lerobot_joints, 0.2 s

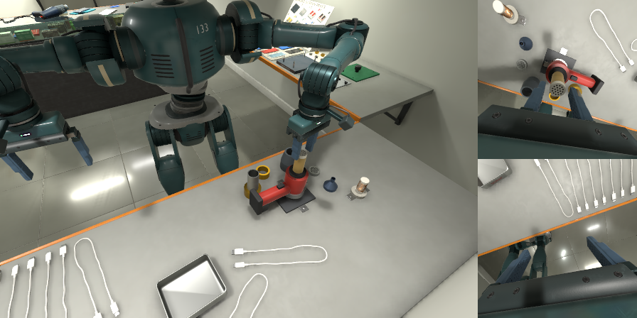R joints 126 83 -113 126 -79 98 -137, 332 -347 268, 0 0 -100, 0 -100 0, 110. L joints 92 54 -92 110 -88 90 -109, 431 234 201, -1 0 -100, 26 -96 0, 45. Torso joints 428. Base. Camera 824 -105 642, -67 26 -69, 37 93 -1
{"right_j1.pos": 126.1, "right_j2.pos": 82.7, "right_j3.pos": -112.8, "right_j4.pos": 125.6, "right_j5.pos": -78.9, "right_j6.pos": 98.0, "right_j7.pos": -137.3, "right_grip.pos": 100, "left_j1.pos": 92.5, "left_j2.pos": 54.5, "left_j3.pos": -91.8, "left_j4.pos": 109.9, "left_j5.pos": -88.3, "left_j6.pos": 89.9, "left_j7.pos": -109.2, "left_grip.pos": 41, "t1.pos": 427.7, "forward.pos": 0.0, "left.pos": 0.0, "turn_left.pos": 0.0}

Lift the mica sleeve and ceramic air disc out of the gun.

{"right_j1.pos": 126.1, "right_j2.pos": 82.8, "right_j3.pos": -112.8, "right_j4.pos": 125.6, "right_j5.pos": -78.9, "right_j6.pos": 98.0, "right_j7.pos": -137.3, "right_grip.pos": 100, "left_j1.pos": 90.0, "left_j2.pos": 54.4, "left_j3.pos": -92.9, "left_j4.pos": 110.2, "left_j5.pos": -90.9, "left_j6.pos": 87.6, "left_j7.pos": -108.9, "left_grip.pos": 41, "t1.pos": 427.8, "forward.pos": 0.0, "left.pos": 0.1, "turn_left.pos": 0.0}
